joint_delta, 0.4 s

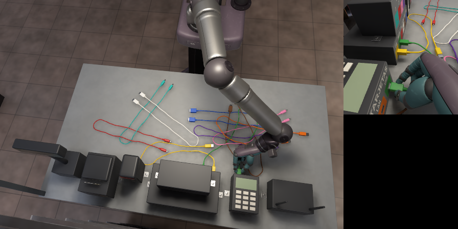R joints -15 86 47 64 76 -89 15, 628 234 840, 65 -4 -76, -12 -99 -4, 3, tips 9 34 124, 16 58 127, 6 45 63, -11 43 56, -22 42 51. Torso joints 759. Base. Camera 884 68 1950, -38 -13 -91, -17 98 -7

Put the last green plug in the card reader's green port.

R501500499491496505493497t510534484i508462479m500500500r500500500l500500500 B500500500
